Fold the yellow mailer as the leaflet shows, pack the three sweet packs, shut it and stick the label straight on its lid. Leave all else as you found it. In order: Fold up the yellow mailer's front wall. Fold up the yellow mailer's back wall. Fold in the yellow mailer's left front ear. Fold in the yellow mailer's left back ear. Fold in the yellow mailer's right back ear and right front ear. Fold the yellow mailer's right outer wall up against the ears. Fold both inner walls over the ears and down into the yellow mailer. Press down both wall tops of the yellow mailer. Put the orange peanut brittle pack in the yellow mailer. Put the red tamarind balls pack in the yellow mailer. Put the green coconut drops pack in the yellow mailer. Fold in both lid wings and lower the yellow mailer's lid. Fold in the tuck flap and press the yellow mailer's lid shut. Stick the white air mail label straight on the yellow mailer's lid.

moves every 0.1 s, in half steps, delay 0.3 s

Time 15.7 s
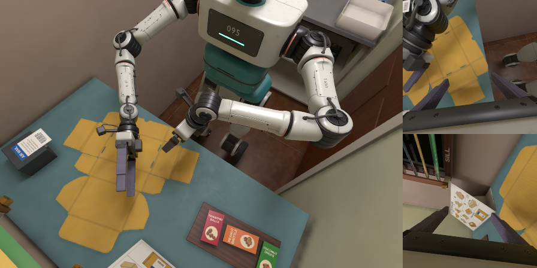C561 R453660287514513402485598511128e435638426 L486671342464592514557510581128e584605316

R483568558531462552500e492468496
R482564563535466546500e492462493
R480556567541474542500e494458489
R465546566543482540500e498462491
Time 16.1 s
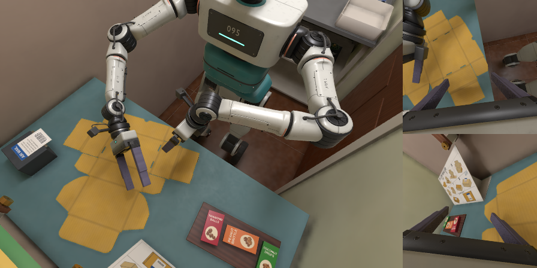C561 R458671295536540416439579511128e432631426 L486671342464592514557510581128e584605316

R449538566540490540500e498464491
R435530564538496537500e498466491
R432516559534500535500e500468493
R431506552528502531500e501474494
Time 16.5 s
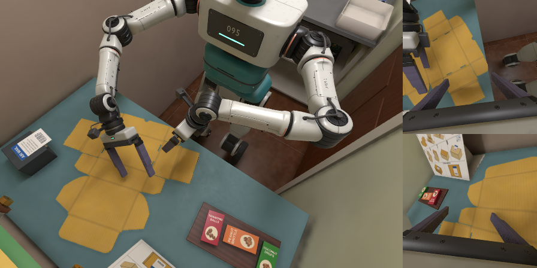C561 R452683309532573440415550515128e431623424 L486671342464592514557510581128e584605316

R436500545524504529500e501476494
R443496538519506526500e501482494
R453492530514506519500
R465492524511504514500
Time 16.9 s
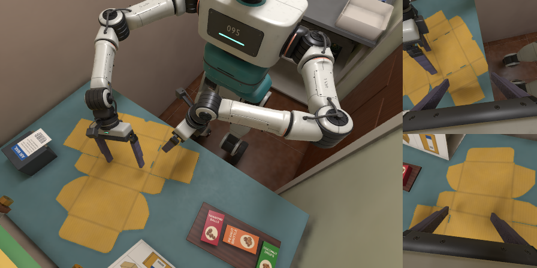C561 R437687323510591461405521524128e430616423 L486671342464592514557510581128e584605316

R476498515507502510500
R491498504504502505500
hold
hold
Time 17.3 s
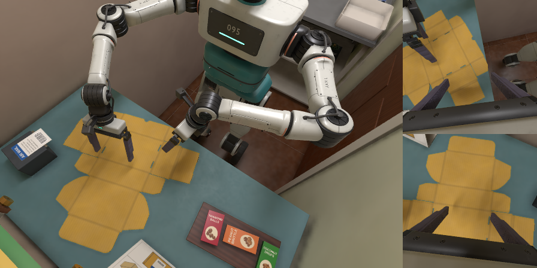C561 R426686330494596472404502529128e430612423 L486671342464592513557510581128e584605316

R500500500
hold
R500506500
R500518500
R501536502
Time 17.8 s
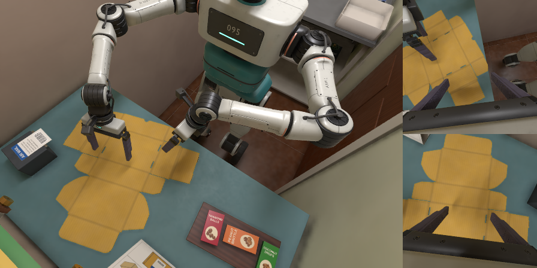C561 R425686330492596474405500530128e430612423 L486671342464592514557510581128e584605316

R501550504
R502552506 L496504508500498503460
R503540508 L491510524496496508460
R506524515 L483520550492492513460
